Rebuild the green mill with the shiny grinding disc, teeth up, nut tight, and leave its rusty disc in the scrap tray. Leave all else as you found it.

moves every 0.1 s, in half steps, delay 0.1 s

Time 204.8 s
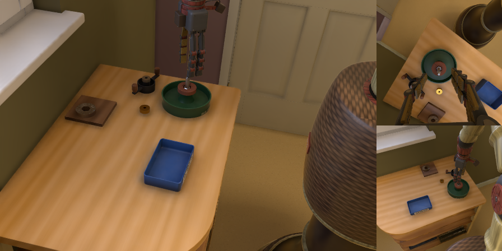C539 R510655513500600500540500408069e566504476

R503502499
R503510499
R500524500
R500536500
R501544498
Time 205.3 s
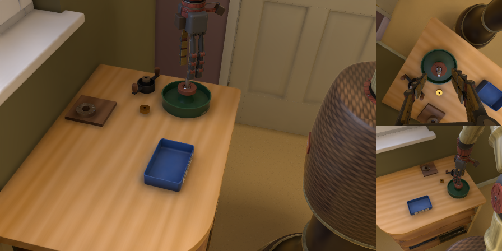C539 R510658514500600500540500408069e564508478

R504546497
R503544499
R503540499
R501528498
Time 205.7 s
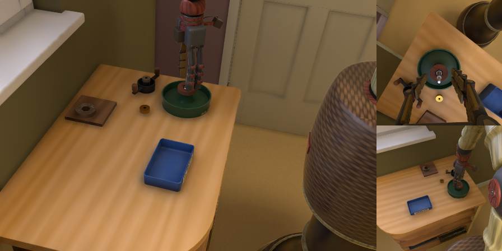C539 R510669514500600500540500408069e560514480

R502518496500500500481
hold
R503500499
hold
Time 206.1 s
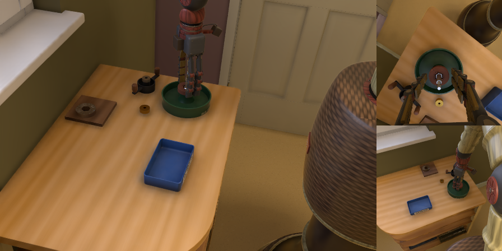C539 R510672513500600500540500408069e559516481

hold
hold
hold
hold
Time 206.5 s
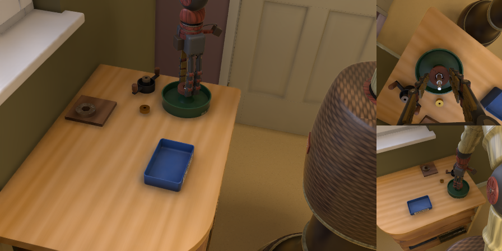C539 R510672514500600500540500408057e559516481

hold
R501488498500500500492
R501476498
R501452498
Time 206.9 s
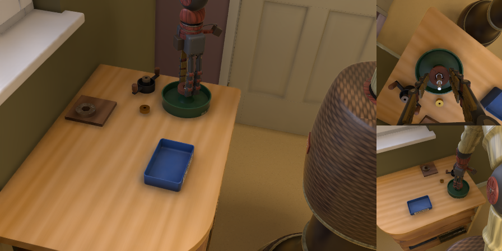C539 R510672514500600500540500408056e559515481

R501430498
R499410497
R501416494
R497432480503504504504
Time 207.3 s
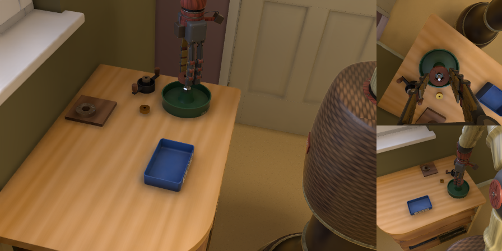C539 R510658513500600500540500408056e566505476

R493450462504510509500
R490464440508516515500
R488480418509520521500
R486496404507522524500
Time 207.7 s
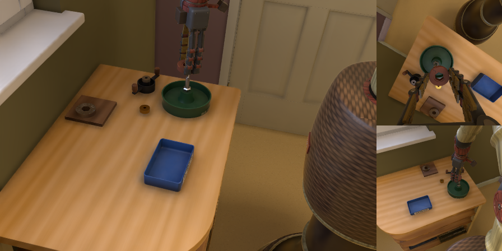C539 R508649504492600505532507405056e571497466

R484506400503524524500
R484518400498526520500
R485526398492526514500e476508460
R487530399488524505500e466516463
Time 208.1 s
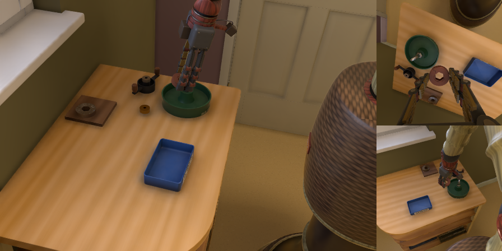C539 R505652483478597510513513402056e571496456

R487534399486524497500e457522465
R488540400485526490500e449532463
R488540400485526485500e443536462
R487540402487526482500
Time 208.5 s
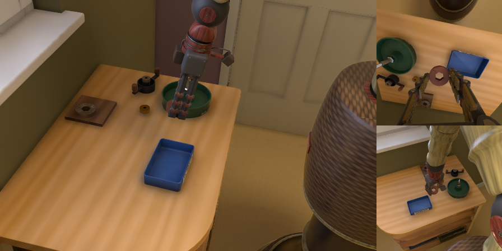C539 R502660462483598505494504400056e562501447

R487540406490526481500
R490540417492522482500
R493536433494518485500
R497524460496512491500
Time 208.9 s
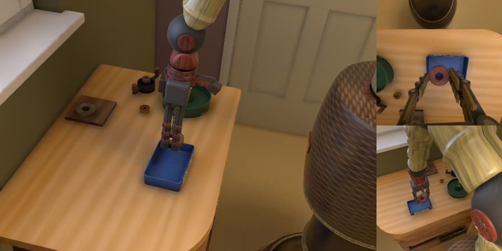C539 R500669443497600501478500403056e552509438

R499514481498506495500
hold
R502498501
R502496501
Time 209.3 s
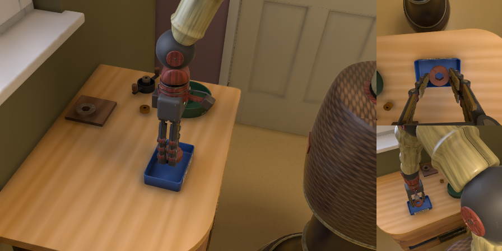C539 R499673439500600500474500404056e550512437

hold
hold
hold
hold
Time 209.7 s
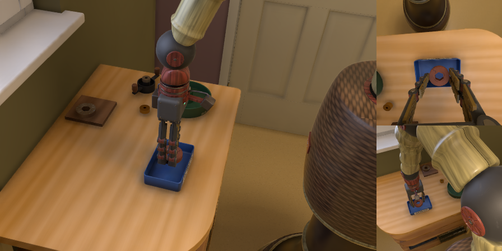C539 R499673439500600500474500404056e550512437

hold
hold
R503494504
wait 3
R500502504
R498510508
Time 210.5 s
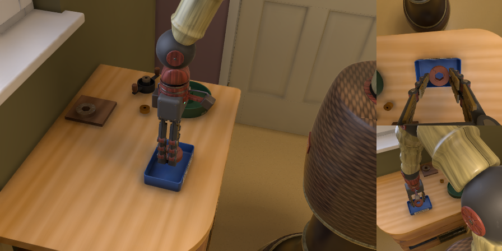C539 R499673439500600500474500404056e549512437

R500526509
R501538507
R502540505
R501532503
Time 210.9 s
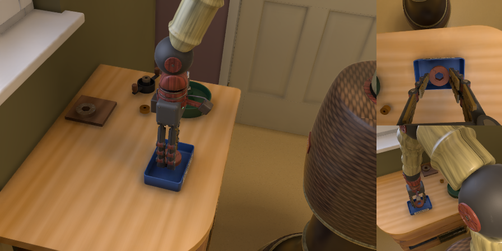C539 R499680441501600500474500404056e545518438

R502518501
R504508500
R502498501499500502500
hold
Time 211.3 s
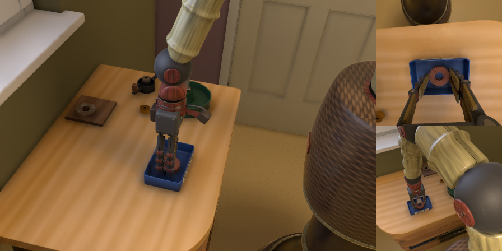C539 R498685441500600500474500404056e544521439

hold
R502496501
R502498501
R503502499
R502494501
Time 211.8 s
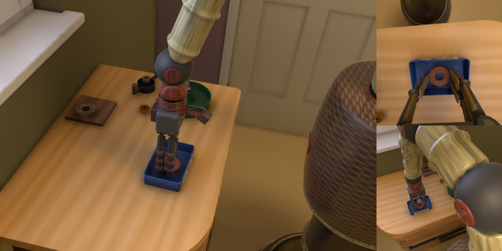C539 R498685441500600499474499404056e544521439

hold
R502496501
hold
hold
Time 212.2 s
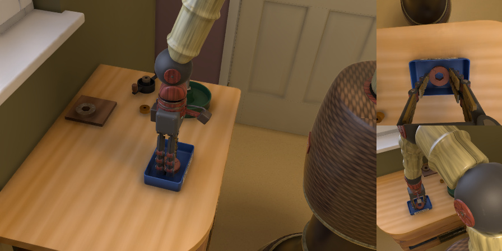C539 R498685441500600500473500404056e544521439

hold
R502496501500500500510
R502496501500500500509
hold
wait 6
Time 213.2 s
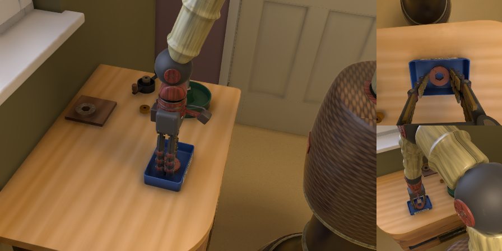C539 R498684441500600500473500404065e544521439

hold
R504496502
R504488502
R502474501
R498454504
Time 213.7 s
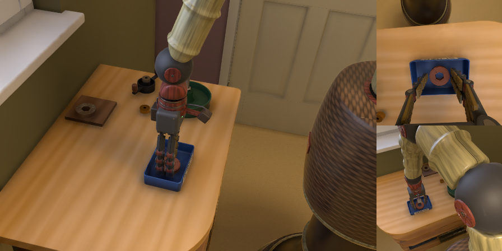C539 R498682441500600500473500404065e545519439

R493442510501500503508
R475446525502500508500
R456458542503502511500
R439476558504502514500
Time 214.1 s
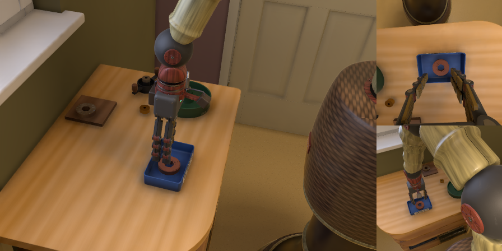C539 R493672446495600501473500404067e549513441

R426490569505500516500
R422496572506500519500
R422494572507502520500
R422496572507502517500
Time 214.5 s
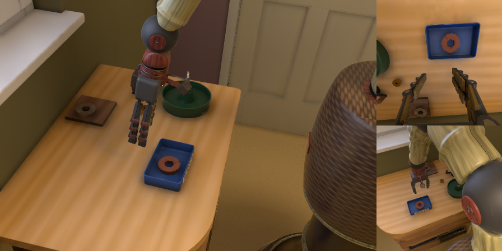C539 R479671458485599504473499404073e547515446

R420498572504502514500
R419504574501502510500
R420506572
R420506572503500504500
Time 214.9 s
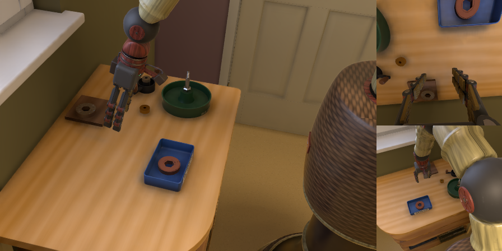C539 R459672475477597506471499404073e541524455

R420506572
R427506567
R435506560
R454502543499502502500
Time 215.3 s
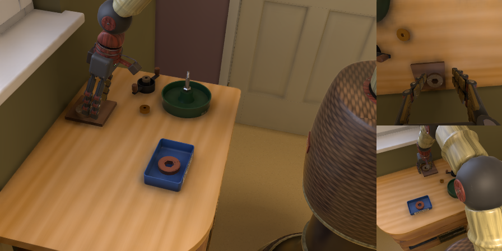C539 R443674489477597507472500404073e534536462

R472500526
R489496512
hold
R502496501502500501500
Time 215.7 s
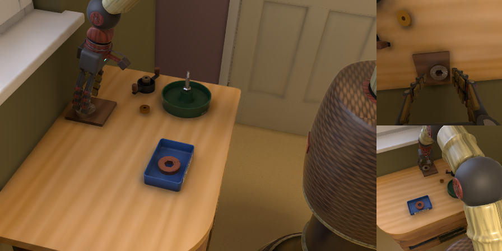C539 R439675492477597506471499404073e533539464

hold
R503498499
hold
hold
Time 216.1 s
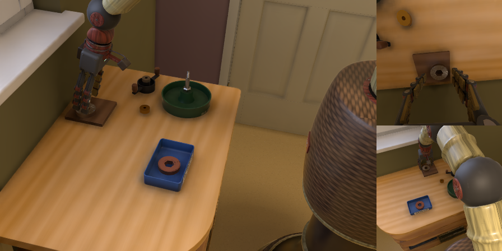C539 R439675492476597507471500404073e533539464

hold
R501504503
R498512504
R495526504
R491530504
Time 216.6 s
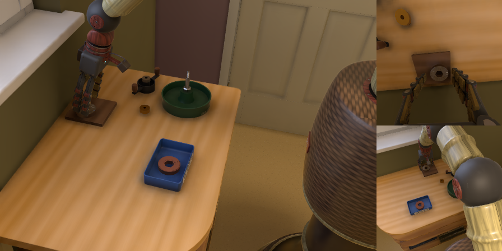C539 R438678493476597507471500404073e532543464

R495526504
R496514503502500501475
R502504501
hold
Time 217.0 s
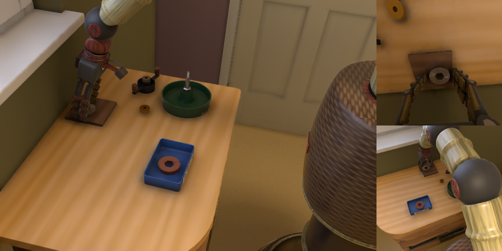C539 R437682493476597508471500404073e530547464

hold
hold
hold
R502500501
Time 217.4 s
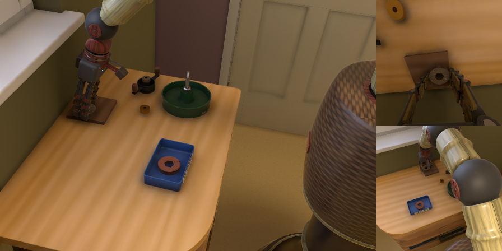C539 R437682493476597508471500404057e530547464

hold
hold
hold
R504492500
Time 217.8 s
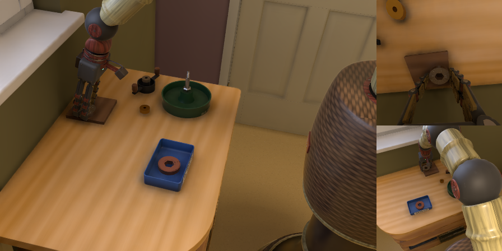C539 R437682493476597508471500404056e530547464

R509484500
R519466503500498500500
R533450507499496502500
R557440513499494502500
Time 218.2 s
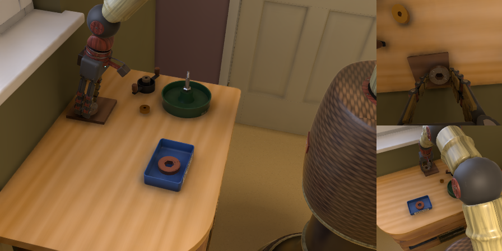C539 R440677494476597507472500404056e533540465

R578444520498494499500
R589448525498492499500
R593452526499492497500
R595454527501492498500
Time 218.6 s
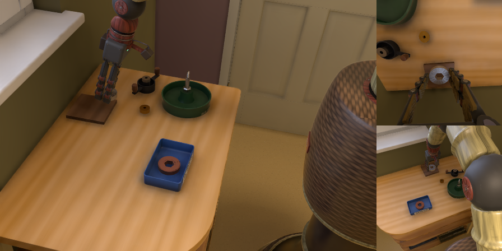C539 R458667498475597505477500403056e543525468

R593452526501490498500
R595452527498490499500
R595450527498492499500
R597454528499492497500
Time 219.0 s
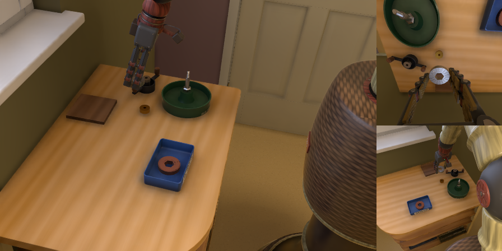C539 R475659503475597504483500401056e553514470

R598458526501490498500
R598466526501490498500
R598474526500492500500
R594486524498492499500
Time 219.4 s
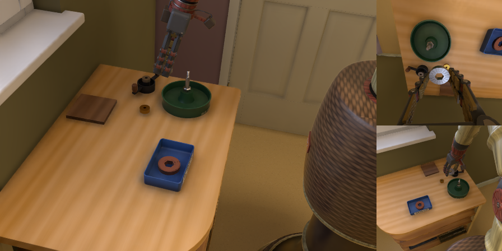C539 R497651510475597502491500400056e570502473

R586492522499492497500
R562496516
R538496509501498498500
R519496503
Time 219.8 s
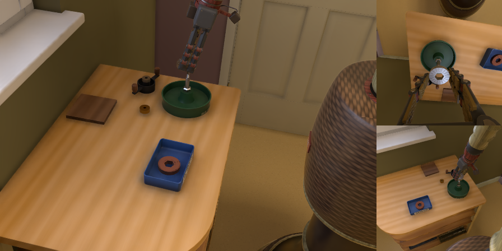C539 R511651514475597501494500400056e577500474

R507496499
hold
hold
hold
hold
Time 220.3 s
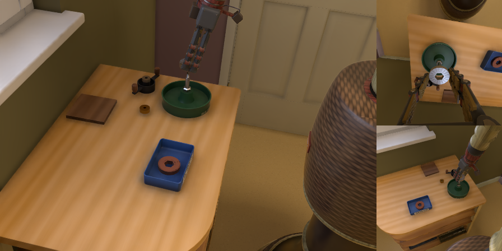C539 R511651514476597501494500400056e578500475

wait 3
R502496496
hold
hold
R501494498
hold
R501496498
R501502498
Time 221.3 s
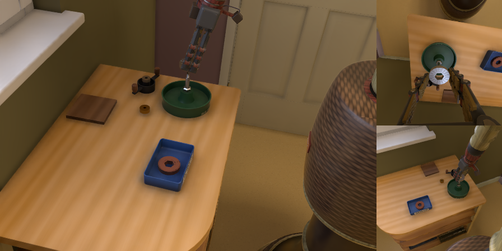C539 R511651514476597501494500400056e578500474

R501510498
R501522498
R501532498
R501538498
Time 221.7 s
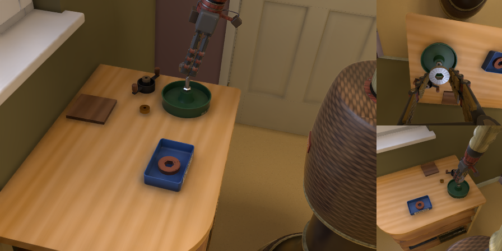C539 R511656514476597501495500400056e575503476

R501540498501500503500
R501540498
R502536496
R501526498
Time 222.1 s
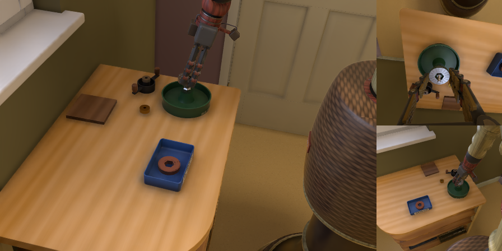C539 R511666513475597501495500400056e572510478

R501514498
R501504498
hold
hold
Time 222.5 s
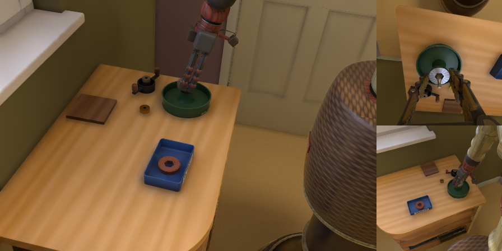C539 R511668513475597501495500400056e572512479

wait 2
R503500499
R503504499
R503508499
R501506498
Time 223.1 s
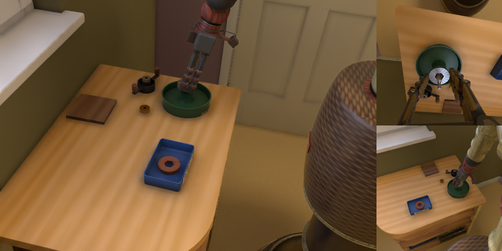C539 R511670513475597501494500400056e571513479

R501506498
R499508497
R499506497
R499504497
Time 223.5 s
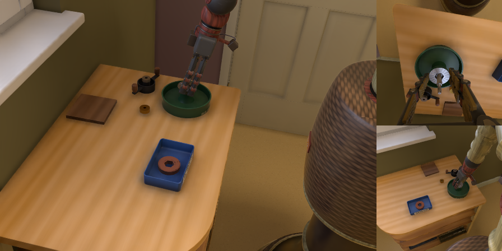C539 R511672513475597501495500400056e570515480

R501496498
hold
hold
hold
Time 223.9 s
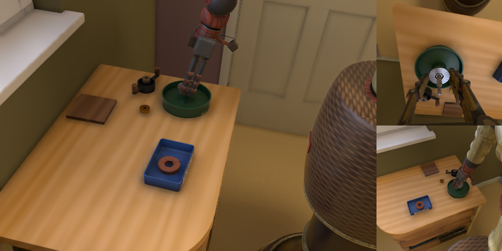C539 R511672513475597502495500400056e570515480

hold
hold
R499496497500500500513
hold
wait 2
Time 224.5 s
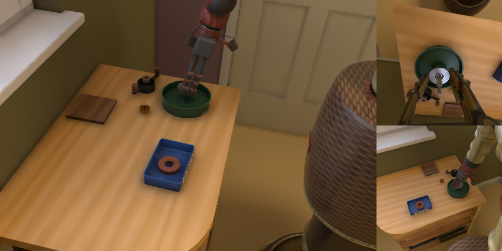C539 R511672513475597502495500400056e570515480

hold
hold
R503496499
R503486499
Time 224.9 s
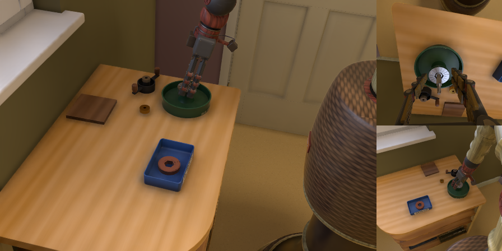C539 R511672513475597501495500400069e570515480

R503474499499500497500
R501450498500500496500
R498432499499498493503
R495424502500494491500
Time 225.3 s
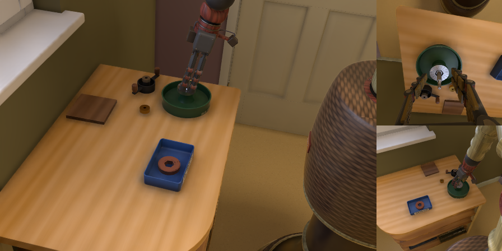C539 R511665513477597501495500400069e571508478

R491432504500490488500
R484454509499482490500
R475474516500474491500
R469490519501468494500
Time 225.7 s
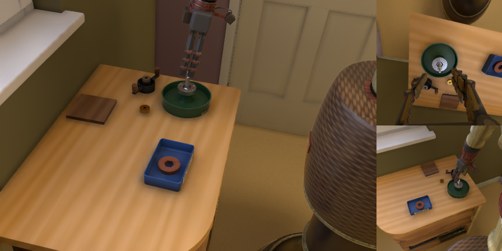C539 R508654515484599499505500400072e571503477

R467494519501464494500
R468498517501464494500
R467498519503464495500
R467504519503464495500
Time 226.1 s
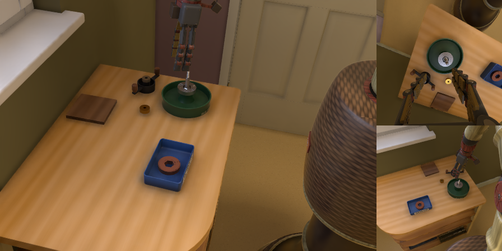C539 R501653519489599496530500405072e565508480

R463510521503464495500
R462520520503464495500
R459528521504466497500
R461530522504464497500
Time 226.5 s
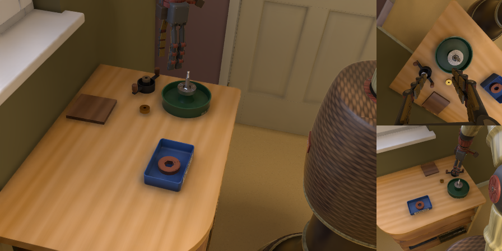C539 R492657524495600496554500416072e558516483

R461530522504464497500
R459528521505464498500
R462530520505466498500
R464528519505468498500
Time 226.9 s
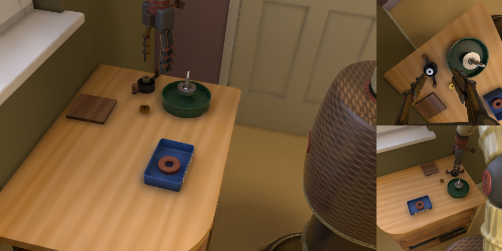C539 R484664529498600498574500433072e550527486

R471528516504474497500
R479522509503482499500
R491514504502490501500
R498506499
